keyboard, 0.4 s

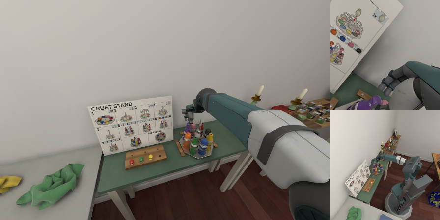R 137 404 492, 0 100 0, -10 0 99, 27, tips 15 26 124, 24 68 125, 7 68 126. Base. Camera 570, 0 55 83, 100 0 0

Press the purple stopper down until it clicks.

> a1 r1 x6 thumb 0 6 0 index 0 -6 0 middle 0 -6 0
